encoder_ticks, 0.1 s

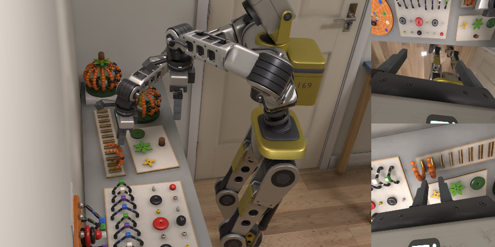R joints 69 -5 -77 57 -124 88 45, 521 54 137, 15 -4 -99, 24 -97 7, 23. L joints -22 131 44 119 130 -83 50, 336 225 408, 0 0 -100, 0 -100 0, 110. Torso joints 456. Base. Camera 373 1330 1160, -5 -80 -60, -100 2 5
2833,1990,1177,2696,634,3051,2563,23,1800,3544,2544,3404,3528,1100,2622,110,456,0,0,2048

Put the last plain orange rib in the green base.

2826,1992,1173,2691,631,3040,2560,23,1800,3544,2544,3404,3528,1100,2622,110,456,0,0,2048
